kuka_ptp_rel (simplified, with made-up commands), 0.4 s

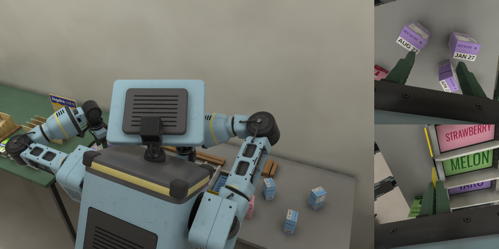R joints 145 10 -104 117 -71 71 10, 347 15 119, 0 0 -100, 100 1 0, 2. L joints 132 97 -90 130 97 -100 9, 329 437 127, 0 -1 -100, 43 90 -1, 72. Torso joints 370. Base. Camera -495 -457 1104, 70 38 -61, 44 -90 -5

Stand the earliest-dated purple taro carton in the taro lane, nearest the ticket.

R: PTP_REL {A1 -0.06, A2 0.02, A3 0.06, A4 0.05, A5 -0.06, A6 0.05, A7 0.07}
R: GRIP(0.1)
L: PTP_REL {A1 3.33, A2 4.62, A3 -4.49, A4 -6.70, A5 -3.34, A6 -0.42, A7 -7.89}
